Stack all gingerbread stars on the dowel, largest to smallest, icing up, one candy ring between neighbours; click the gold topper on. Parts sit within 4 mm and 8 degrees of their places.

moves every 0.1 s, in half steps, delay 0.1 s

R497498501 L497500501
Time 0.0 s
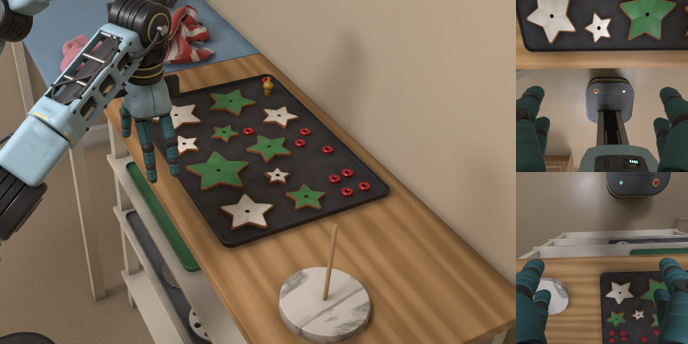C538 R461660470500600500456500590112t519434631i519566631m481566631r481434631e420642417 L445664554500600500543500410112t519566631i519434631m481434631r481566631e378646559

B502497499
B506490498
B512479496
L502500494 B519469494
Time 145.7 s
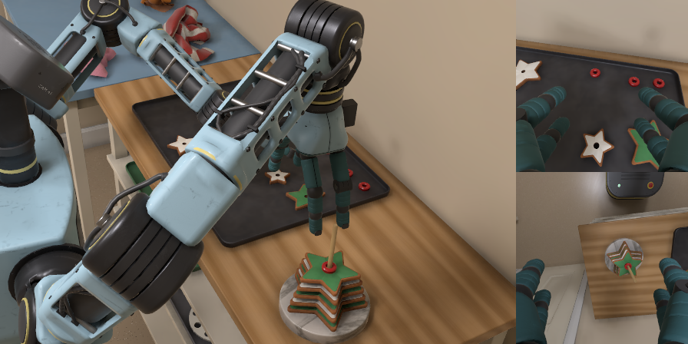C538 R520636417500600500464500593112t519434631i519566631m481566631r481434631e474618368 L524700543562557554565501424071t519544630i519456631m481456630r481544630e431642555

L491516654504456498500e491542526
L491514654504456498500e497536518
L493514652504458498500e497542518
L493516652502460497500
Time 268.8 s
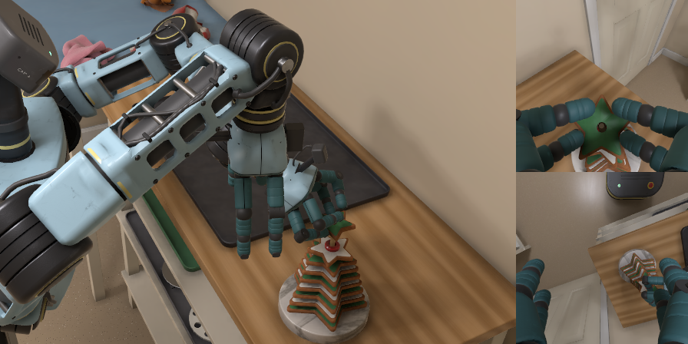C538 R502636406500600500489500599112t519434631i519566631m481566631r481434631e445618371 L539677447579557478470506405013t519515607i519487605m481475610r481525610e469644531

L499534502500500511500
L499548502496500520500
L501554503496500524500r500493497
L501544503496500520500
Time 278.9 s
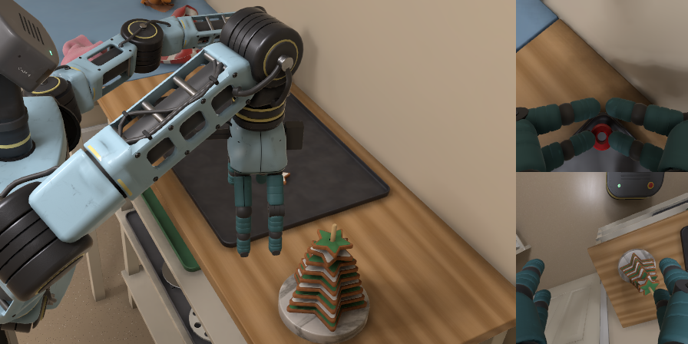C538 R502636407500600500489500599112t519434631i519566631m481566631r481434631e445618371 L517720650518583552595500468003t519510607i519491605m481486609r481514609e442670580

L499474497
hold
hold
hold
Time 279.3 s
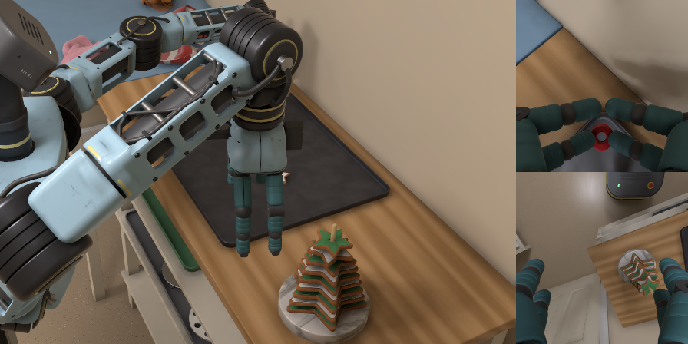C538 R502636407500600500489500599112t519434631i519566631m481566631r481434631e445618371 L517717650518583552595500468002t519510606i519492606m481486609r481514609e442669580

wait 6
L497476497
L497454490
L503434462500506500500
L507428429499514502500
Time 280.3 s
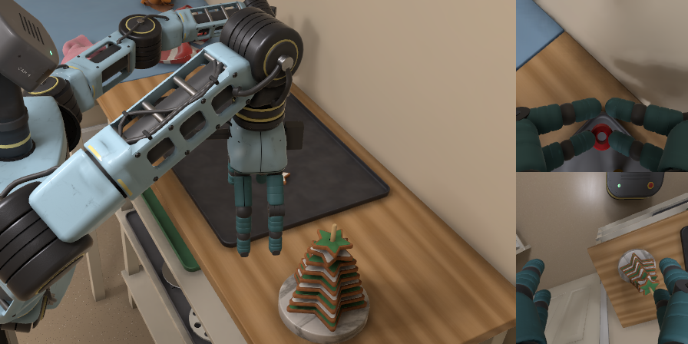C538 R502636407500600500489500599112t519434631i519566631m481566631r481434631e445618371 L517713649518583552595500468002t519510606i519492606m481486609r481514609e442668580

L511438394499520502500m500506496e448470522
L512450371499524502500
L515464357499528502500
L516470351498530504500
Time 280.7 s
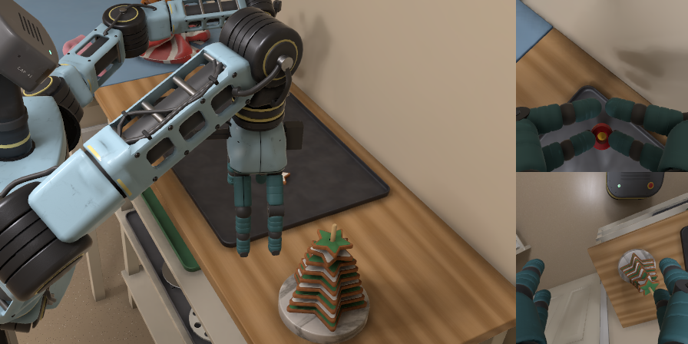C538 R502636407500600500489500599112t519434631i519566631m481566631r481434631e445618371 L519703634522583550591500459002t519510606i519492606m481486609r481514609e434663583

L516470349497532503500
L516470349497532503500
L517470347497534503500
L517472347497534503500e509480493
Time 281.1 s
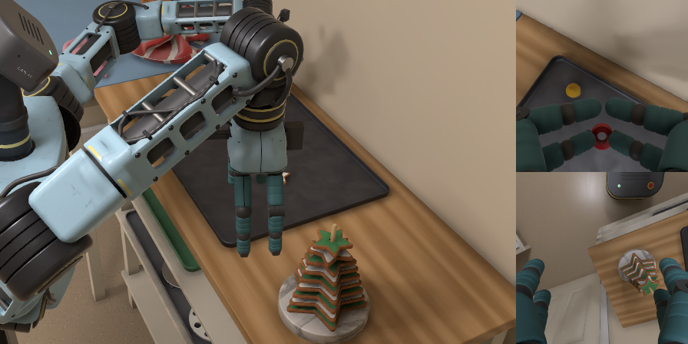C538 R502636407500600500489500599112t519434631i519566631m481566631r481434631e445618371 L522699611530584546583501444002t519510606i519492606m481486609r481514609e430662585

L516472349497534503500
L516472349497536503500
L516472349497536503500
L517470347497538503500
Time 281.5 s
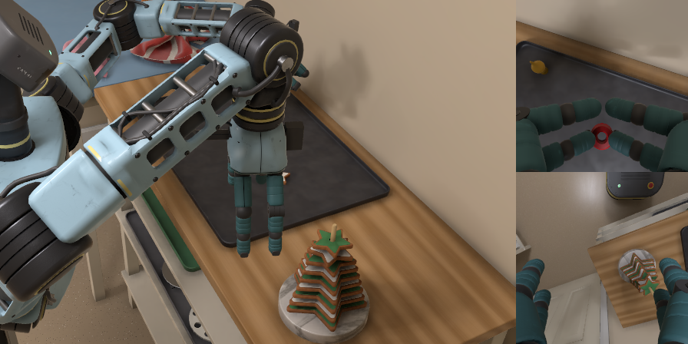C538 R502636407500600500489500599112t519434631i519566631m481566631r481434631e445618371 L525695587536585539571502430002t519510606i519492606m481486609r481514609e431660584

L517472347498538504500
L517472347498538504500
L517472347498538504500e549470466
L517472347497538503500e550468462
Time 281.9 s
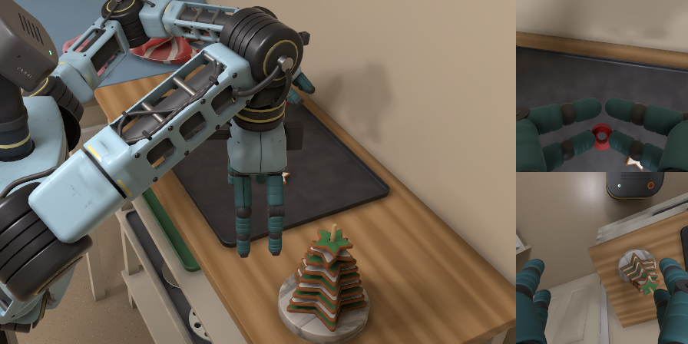C538 R502636407500600500489500599112t519434631i519566631m481566631r481434631e445618371 L528690564542585531555503417002t519510606i519492606m481486609r481514609e436656581

L516472349497538503500e552466457
L516472349497538501500
L516472349497538501500
L517472347497538501500
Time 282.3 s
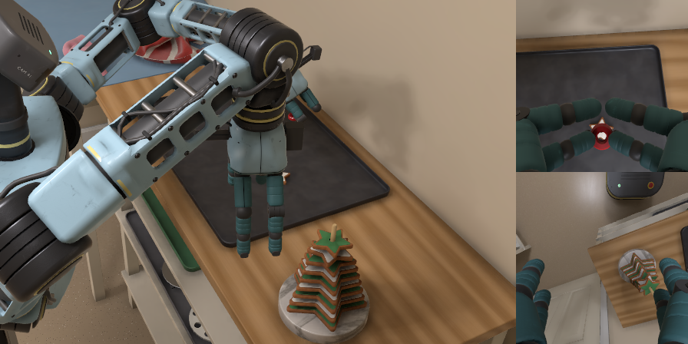C538 R502636407500600500489500599112t519434631i519566631m481566631r481434631e445618371 L531686540546586521538503407002t519510606i519492606m481486609r481514609e444651574

L516472349497538503500
L515472348497538503500
L515472348497536503500e553474422
L514472350497536501500
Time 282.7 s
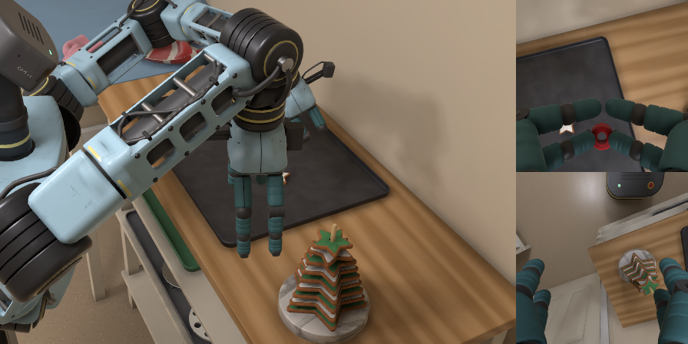C538 R502636407500600500489500599112t519434631i519566631m481566631r481434631e445618371 L534682516548587511518502402002t519510606i519492606m481486609r481514609e453647565

L516470351497536501500
L514470350497534501500
L516470351497534501500
L516472351498532499500
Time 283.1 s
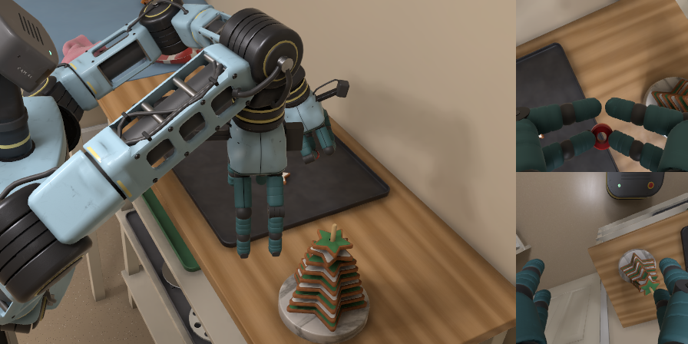C538 R502636407500600500489500599112t519434631i519566631m481566631r481434631e445618371 L537677492547588501499502400002t519510606i519492606m481486609r481514609e461643551

L514474350498532499500
L514478350498532499500
L514486350498530499500
L514494355498528499500
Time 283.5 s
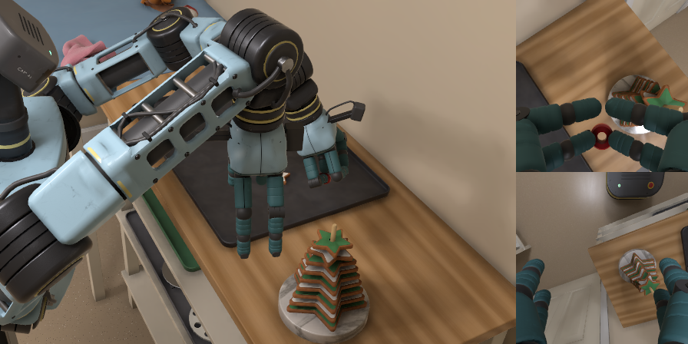C538 R502636407500600500489500599112t519434631i519566631m481566631r481434631e445618371 L540673468546589493482501402002t519510606i519492606m481486609r481514609e467642533

L513500373498522499500
L509504398498516499500
L505504435
hold
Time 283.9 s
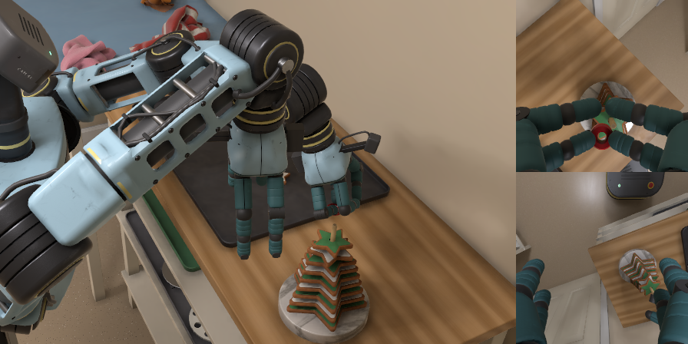C538 R502636406500600500489500599112t519434631i519566631m481566631r481434631e445618371 L542674448544589487471501404002t519510606i519492606m481486609r481514609e469644513

hold
hold
hold
hold
hold
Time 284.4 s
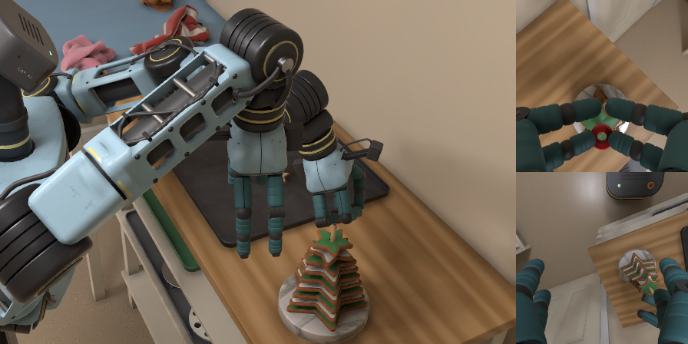C538 R502636407500600500489500599112t519434631i519566631m481566631r481434631e445618371 L542674446544589486470500405002t519510606i519492606m481486609r481514609e469645509

hold
L498500506
L497500507
hold
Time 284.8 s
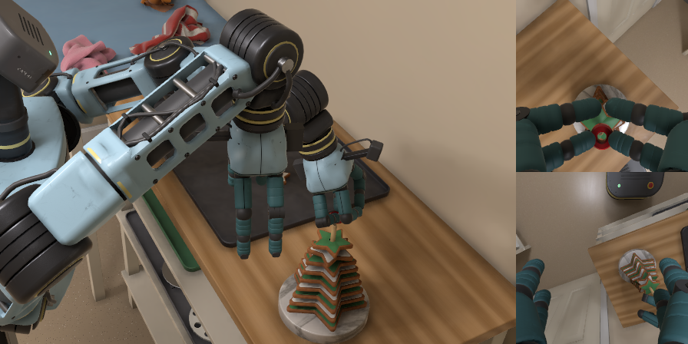C538 R502636406500600500489500599112t519434631i519566631m481566631r481434631e445618371 L542674446544589486470500405002t519510606i519492606m481486609r481514609e469645509

hold
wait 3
L497500503
L497504503
L497510503
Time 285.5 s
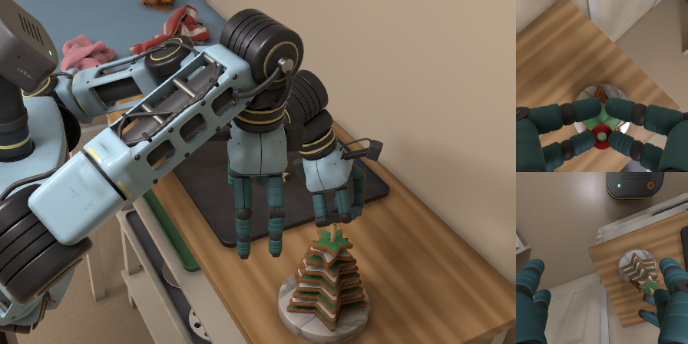C538 R502636406500600500489500599112t519434631i519566631m481566631r481434631e445618371 L542674446544589486470500405002t519510606i519492606m481486609r481514609e469645510

L497512503
L497514501
L497514501
L497514501
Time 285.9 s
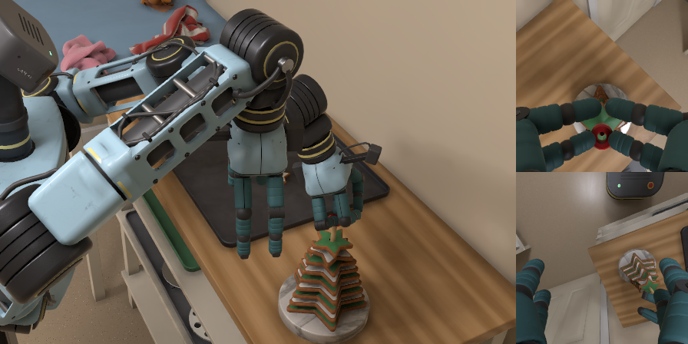C538 R502636406500600500489500599112t519434631i519566631m481566631r481434631e445618371 L542676446544589486470500405002t519510606i519492606m481486609r481514609e469646511

L497514503
L497514503
L497514503
L497514501
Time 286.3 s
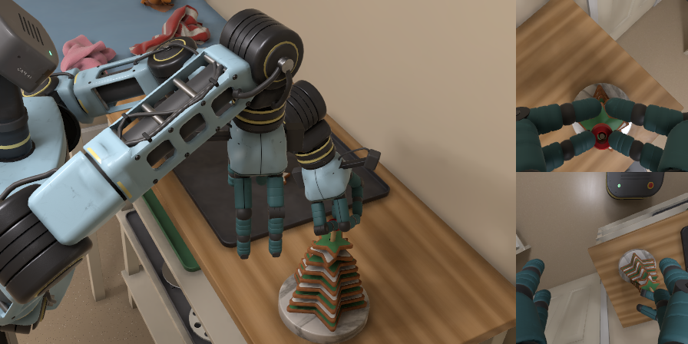C538 R502636406500600500489500599112t519434631i519566631m481566631r481434631e445618371 L542679446544589486470500405002t519510606i519492606m481486609r481514609e470646512

hold
hold
hold
hold
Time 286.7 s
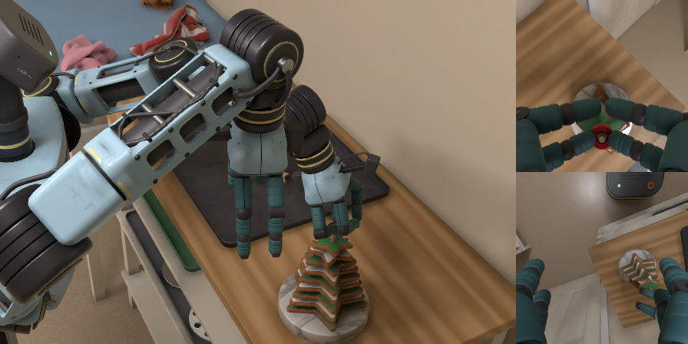C538 R502636406500600500489500599112t519434631i519566631m481566631r481434631e445618371 L542680446544589486470500405002t519510606i519492606m481486609r481514609e470647512

hold
L497508503
L497520503
L497528503498500499500
L497528503
L497522503
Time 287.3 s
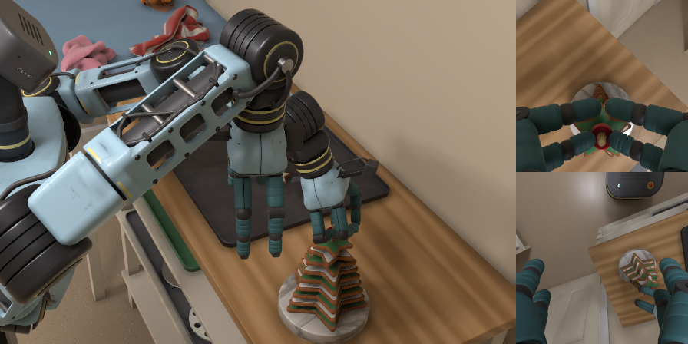C538 R502636406500600500489500599112t519434631i519566631m481566631r481434631e445618371 L542683446545588486470500405002t519510606i519492606m481486609r481514609e471648513

hold
hold
hold
hold
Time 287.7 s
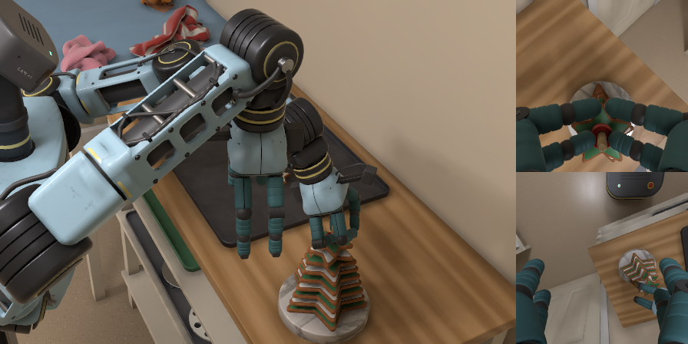C538 R502636406500600500489500599112t519434631i519566631m481566631r481434631e445618371 L542685446545588486470500405002t519510606i519492606m481486609r481514609e471649515

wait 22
L487478505
L474460511t500503501i500496501m500502498r500498498
L442454526501498498500t500510503i500489503m500494500r500506500
L415462545502494496500t500514503i500484504m500489501r500511501
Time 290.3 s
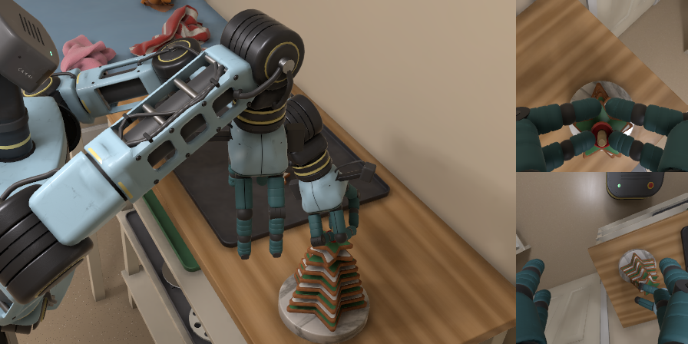C538 R503636406500600500489500599112t519434631i519566631m481566631r481434631e445618371 L541683446545588486470500405003t519511607i519491606m481486609r481514609e471648515

L415486575500488494500t500512502i500486503m500488502r500512502e478466606
L432514602499484491500t500507501e475478619
L457538621499478491500
L473552629500476489500
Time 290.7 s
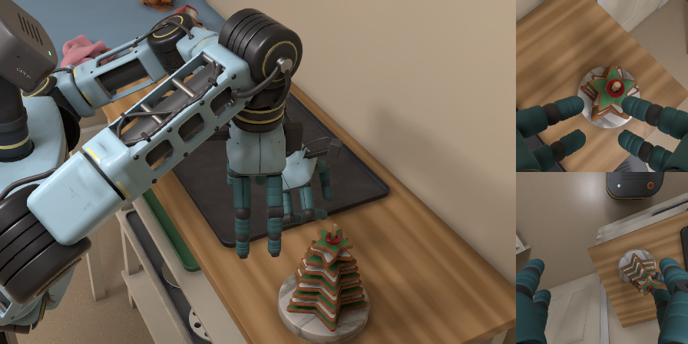C538 R502636406500600500489500599112t519434631i519566631m481566631r481434631e445618371 L529679456549586488474501403032t519524610i519476609m481476610r481524610e468642530

L483558631500474489500
L485562632501472487500
L487562633502472486500
L487562633502472486500
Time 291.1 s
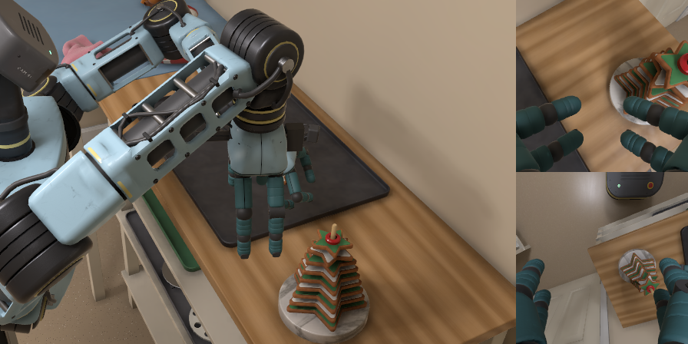C538 R502636407500600500489500599112t519434631i519566631m481566631r481434631e445618371 L527688476556583494488502401034t519525610i519475609m481475610r481525610e463644548

L487562631500470485500
L487562631500470485500
L488560629500470485500e448536574
L488560629502472486500e443534570
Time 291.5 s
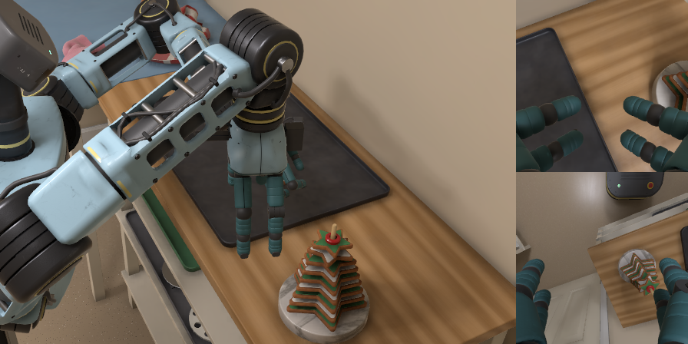C538 R502636407500600500489500599112t519434631i519566631m481566631r481434631e445618371 L525697497563577504503502400034t519525610i519475609m481475610r481525610e456649563

L488560629502472486500
L488560629502474486500
L489560627501474487500
L488560625501476487500
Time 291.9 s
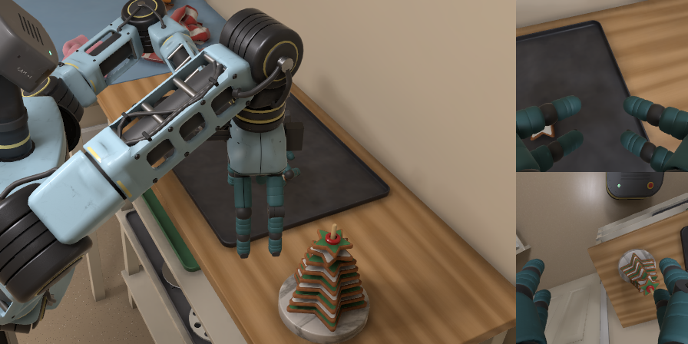C538 R502636407500600500489500599112t519434631i519566631m481566631r481434631e445618371 L524707518568572514518501402034t519525610i519475609m481475610r481525610e446655574

L489552610500480489500
L490542589501486492500
L492526557
hold
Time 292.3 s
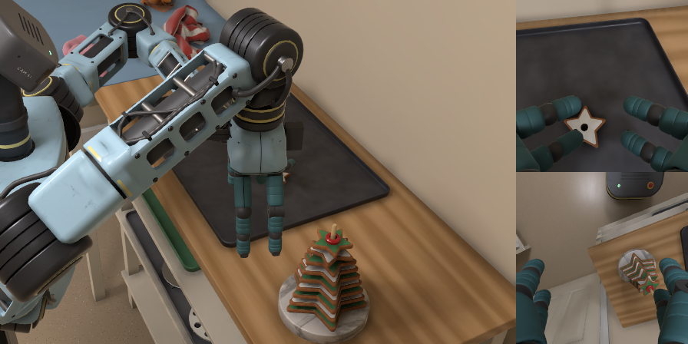C538 R502636407500600500489500599112t519434631i519566631m481566631r481434631e445618371 L523715536571568521529500404034t519525610i519475609m481475610r481525610e436663582

L498504510
hold
hold
hold
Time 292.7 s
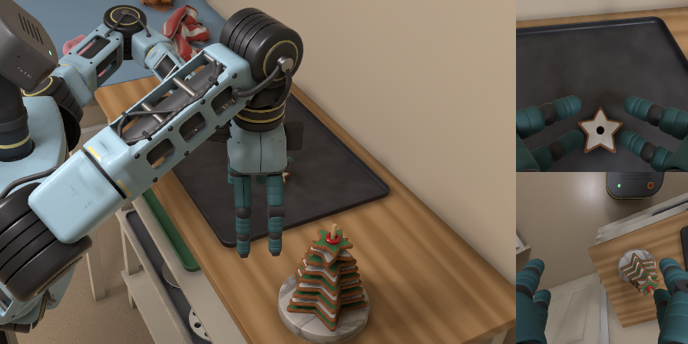C538 R502636407500600500489500599112t519434631i519566631m481566631r481434631e445618371 L523717540571567523531500405034t519525610i519475609m481475610r481525610e434665583

hold
hold
L499498497
hold
hold
L499500497
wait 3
L497516503
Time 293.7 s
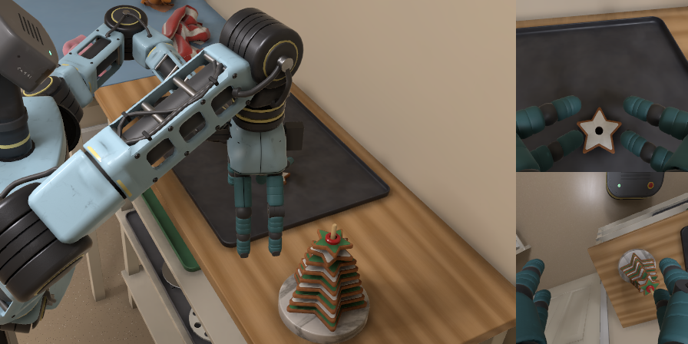C538 R502636407500600500489500599112t519434631i519566631m481566631r481434631e445618371 L523717540571567523531500405034t519525610i519475609m481475610r481525610e434665583

L494534504e502506501
L494542504e504506500
L495538502
L497526501
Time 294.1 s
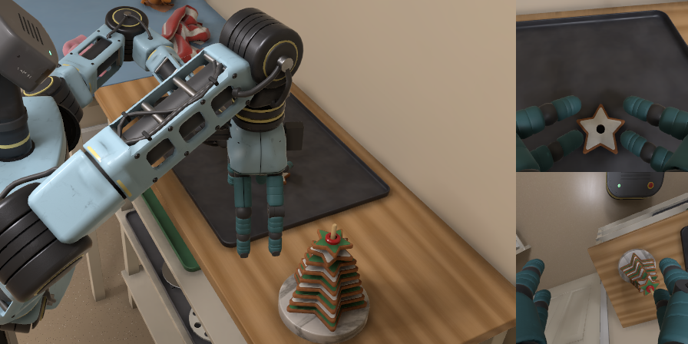C538 R502636407500600500489500599112t519434631i519566631m481566631r481434631e445618371 L522721540571567523531500405034t519525610i519475609m481475610r481525610e435665583

L498514499
hold
hold
hold
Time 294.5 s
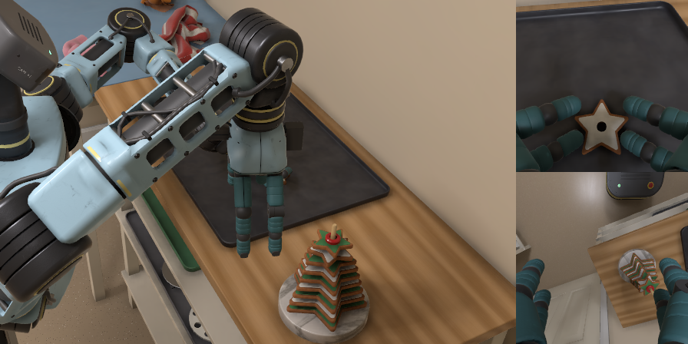C538 R502636407500600500489500599112t519434631i519566631m481566631r481434631e445618371 L522724540571567523531500405034t519525610i519475609m481475610r481525610e435666583

Lt500495499i500506499m500505499r500495499
L500500500t500489499i500512499m500511499r500489499
Li500511500m500511500r500489500
Lt500502499i500499499m500501499r500499499
L501502503t500504499i500498498m500503496r500497496
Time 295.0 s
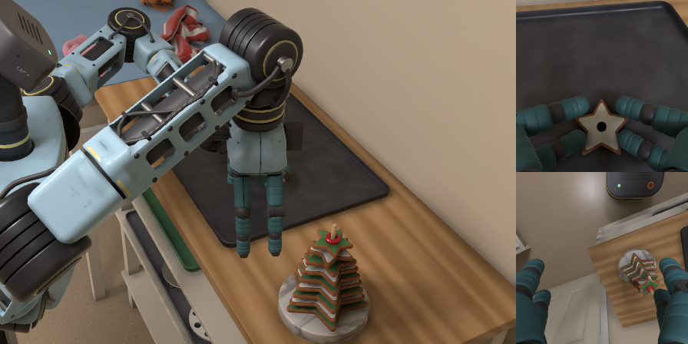C538 R502636407500600500489500599112t519434631i519566631m481566631r481434631e445618371 L522724540571567523531500405017t519517609i519483609m481478611r481522611e435666583

Lt500503498i500500497m500507494r500494494
Lt500499498m500507495r500493495
Li500502498
Lm500506497
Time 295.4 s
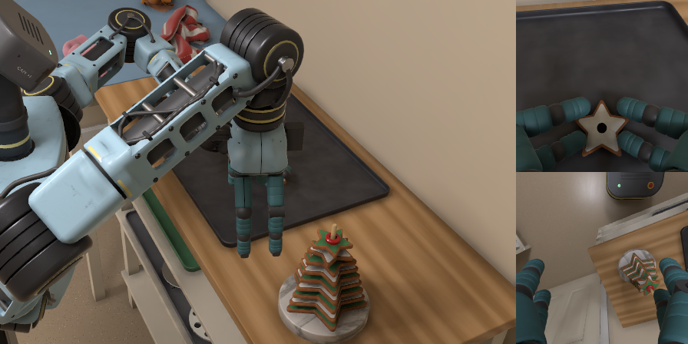C538 R502636407500600500489500599112t519434631i519566631m481566631r481434631e445618371 L523724540571567523531500405020t519520607i519483606m481478608r481522609e435666583

hold
L498498499
L498484499
L498468499
L498452499
L498448499
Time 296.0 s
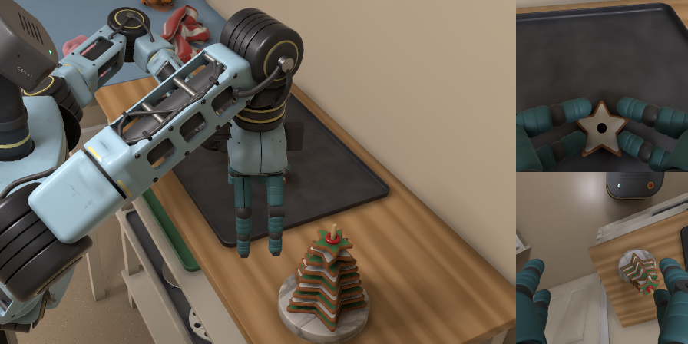C538 R502636407500600500489500599112t519434631i519566631m481566631r481434631e445618371 L523723540571567523531500405020t519520607i519484606m481478608r481522609e435666583

L498458499
hold
L498488499
hold
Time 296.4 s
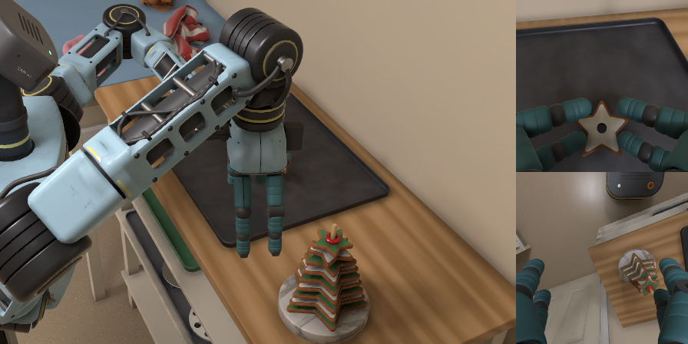C538 R502636407500600500489500599112t519434631i519566631m481566631r481434631e445618371 L523716540571567523531500405020t519520607i519484606m481478608r481522609e433664584

hold
hold
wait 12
L498496499
L498476499
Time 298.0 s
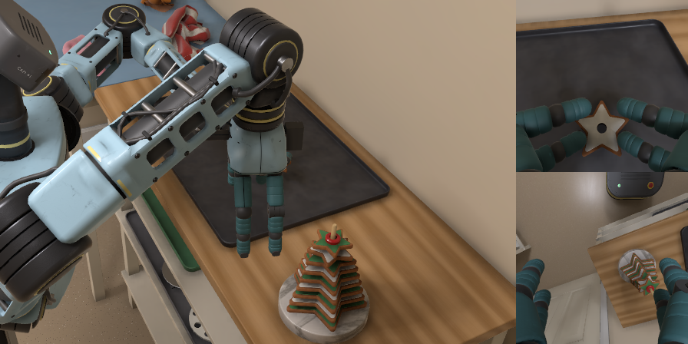C538 R502636407500600500489500599112t519434631i519566631m481566631r481434631e445618371 L523716540571567523531500405020t519520607i519484606m481478608r481522609e433664584

L500452494
L505428467500506500500
L511414435500512500500e531456476
L517416401500518500500e552446463
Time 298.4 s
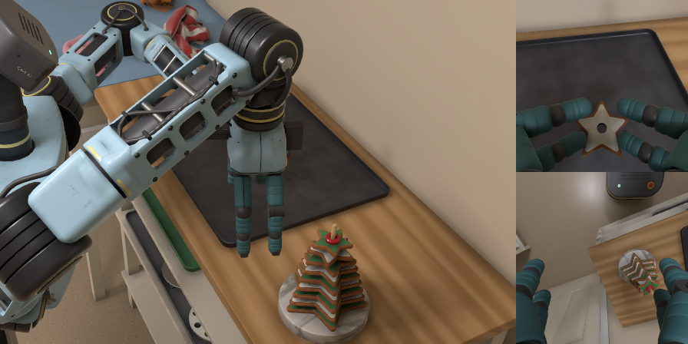C538 R502636407500600500489500599112t519434631i519566631m481566631r481434631e445618371 L523709538571567522530500404020t519520607i519484606m481478608r481522609e433662583

L521422379500524500500e564444450
L522430366500526500500e569446442
L524432363500528500500e568450435
L522434362500530500500e565454431
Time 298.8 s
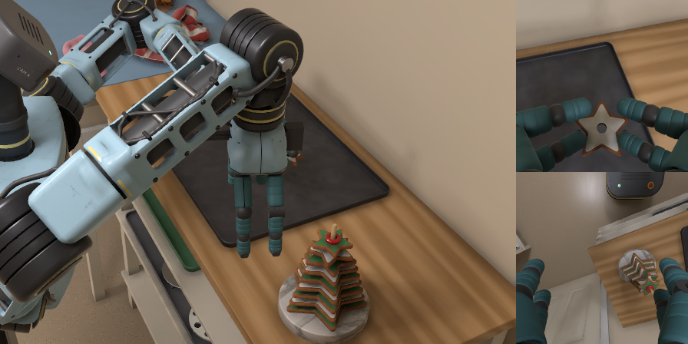C538 R502636407500600500489500599112t519434631i519566631m481566631r481434631e445618371 L527696519573567513518500402020t519520607i519484606m481478608r481522609e442654577

L522436362500530500500e560458427
L523436360498532499500e556462426
L523436360499532497500
L523434360499532497500
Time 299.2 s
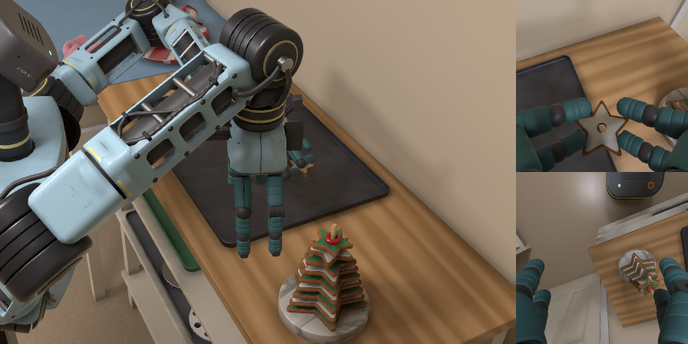C538 R502636407500600500489500599112t519434631i519566631m481566631r481434631e445618371 L531686497574567502502501400020t519520607i519484606m481478608r481522609e452646565

L523436360499532497500
L524438361498532499500
L525444359498530499500
L524456356498528499500
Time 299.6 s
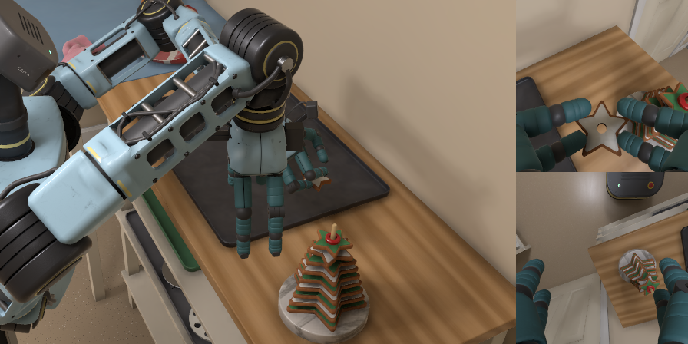C538 R502636407500600500489500599112t519434631i519566631m481566631r481434631e445618371 L535677475573568489485500401020t519520607i519484606m481478608r481522609e460642552

L523472358499526497500e536494391
L522488373499520497500
L518498397499514497500
L511502435
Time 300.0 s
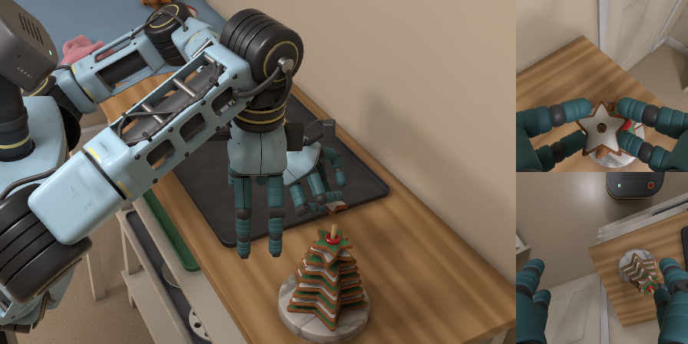C538 R502636406500600500489500599112t519434631i519566631m481566631r481434631e445618371 L539673453571568480473501404020t519520607i519484606m481478608r481522609e466641535

L504502469497506497500
hold
hold
hold
